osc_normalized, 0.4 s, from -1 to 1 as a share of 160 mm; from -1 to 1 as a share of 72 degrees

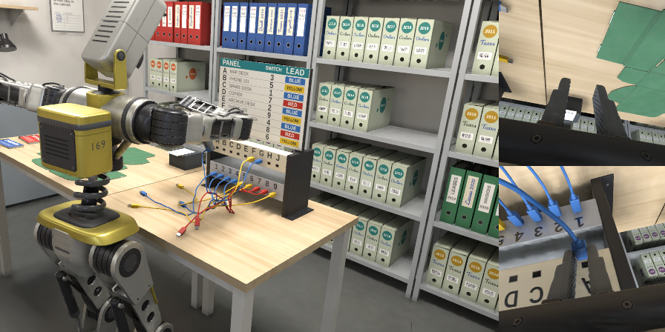R 555 1 203, 56 -9 -82, 17 98 1, 15. L 379 378 185, 49 -9 -87, 18 98 0, 29. Base. Camera -805 -940 647, 84 46 -30, 50 -86 7

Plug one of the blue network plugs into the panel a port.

[0.021, -0.005, 0.000, -0.001, 0.001, -0.003, 1.00, 0.000, 0.000, 0.000, 0.000, 0.000, 0.000, 0.48, 0.000, 0.000, 0.000]
